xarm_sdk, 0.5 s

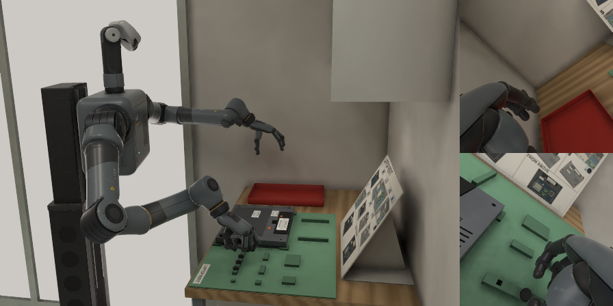R 446 -199 33, -1 1 -100, 94 -35 -1, 13, tips 18 26 107, 26 67 109, 6 44 75, -13 40 66. L 572 400 215, 18 6 -98, -98 1 -18, 85, tips 17 4 124, 28 -97 125, 6 -98 125, -17 -97 121. Base. Camera 453 -1560 666, -2 97 -23, 100 2 -3
right.set_servo_cartesian([446.5, -199.0, 32.5, -179.4, -0.2, 69.8])
right.set_gripper_position(114)
right.move_thumb(17.5, 26.0, 107.4)
right.move_index(25.8, 67.1, 108.7)
right.move_middle(5.6, 43.5, 74.6)
right.move_ring(-13.1, 40.2, 66.2)
left.set_servo_cartesian([572.4, 400.3, 214.6, -169.4, 3.5, -89.9])
left.set_gripper_position(754)
left.move_thumb(16.8, 3.9, 123.7)
left.move_index(28.2, -97.2, 124.9)
left.move_middle(5.6, -98.2, 125.1)
left.move_ring(-17.1, -97.5, 121.0)
base.move(0.0, 0.0, 0.0)

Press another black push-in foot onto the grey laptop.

right.set_servo_cartesian([447.1, -198.7, 14.6, -179.4, -0.2, 69.8])
right.set_gripper_position(118)
right.move_thumb(17.6, 26.0, 107.4)
right.move_index(25.5, 67.2, 108.6)
right.move_middle(5.6, 43.7, 74.3)
right.move_ring(-13.3, 40.2, 66.3)
left.set_gripper_position(750)
left.move_thumb(17.4, 4.3, 123.9)
left.move_index(28.3, -97.7, 125.1)
left.move_middle(5.6, -98.0, 124.8)
left.move_ring(-17.6, -98.1, 121.1)
